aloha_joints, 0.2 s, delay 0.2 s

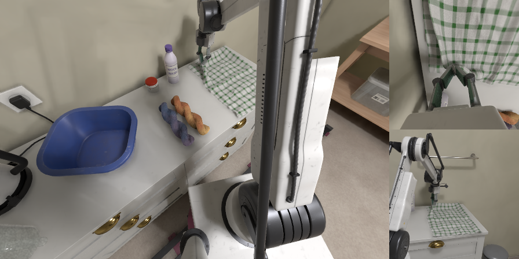R joints 1 38 122 1 90 -132, 755 -13 884, 0 2 -100, -76 -65 -2, 3. Torso joints 225. Camera 47 186 1386, 51 -11 -86, -21 -98 0
[0.025, 0.661, 2.134, 0.022, 1.566, -2.308, 0.03, 0.225]

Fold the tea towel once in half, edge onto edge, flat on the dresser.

[-0.066, 0.595, 2.255, -0.112, 1.323, -2.634, 0.00, 0.225]
